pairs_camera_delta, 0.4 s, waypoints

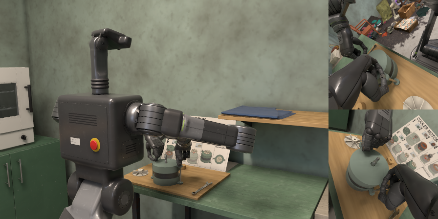R 71 270 1514, 1 99 15, -5 -15 99, 0, tips 18 38 105, 20 51 107, 7 44 63, -10 41 57, -22 41 52. L -55 259 1599, 2 99 15, -56 -11 82, 2, tips 17 -34 106, 18 -58 108, 6 -45 63, -10 -42 57, -22 -41 51. Base. Camera 595, -2 -99 -15

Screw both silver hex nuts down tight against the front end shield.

R: position x=+5 y=-3 z=+0 rotation rx=+0.4 ry=+24.4 rz=+3.2 thumb thumb_x=+1 thumb_y=+11 thumb_z=-5 index index_x=+2 index_y=-11 index_z=-7 middle middle_x=+0 middle_y=+1 middle_z=-1 ring ring_x=+0 ring_y=+2 ring_z=-1 little little_x=+1 little_y=-1 little_z=+0 | L: position x=-1 y=+0 z=-1 rotation rx=+0.4 ry=+23.8 rz=+3.5 grip=-2 thumb thumb_x=+1 thumb_y=-9 thumb_z=-5 index index_x=+2 index_y=+11 index_z=-6 middle middle_x=+0 middle_y=+0 middle_z=+0 ring ring_x=+0 ring_y=+0 ring_z=+0 little little_x=+1 little_y=+1 little_z=+0 | base forward=+0 left=+0 turn_left=+0.0
